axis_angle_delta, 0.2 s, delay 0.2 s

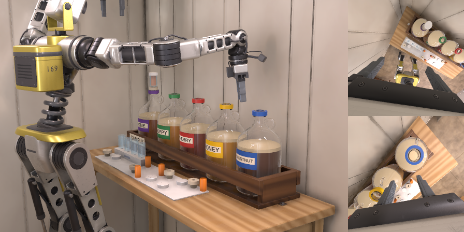R 352 -619 353, 6 -8 -99, -78 -63 0, 56. L 427 123 671, 0 0 -100, 0 -100 0, 110. Base. Camera -1051 -1481 589, 75 63 -18, 64 -77 -1

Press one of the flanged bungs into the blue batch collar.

right position: -2.1 9.7 -1.8; rotation: -0.04 -0.37 0.93 1.4
left position: 0.0 0.0 0.0
base: 0.0 0.0 0.0
